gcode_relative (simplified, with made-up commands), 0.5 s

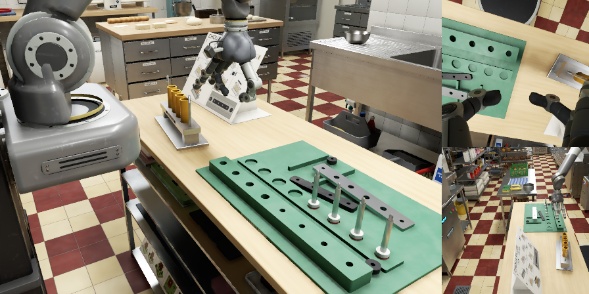R 510 179 1049, 0 2 -100, -20 98 2, 47, tips 0 -36 158, 30 122 159, 0 34 160, -30 125 157. Base. Camera -19 -650 1375, 46 78 -44, 86 -51 0

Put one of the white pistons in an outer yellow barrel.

G91 G1 X17.0 Y-129.8 Z-12.9 A-0.5 B-0.2 C-19.4 S47.0
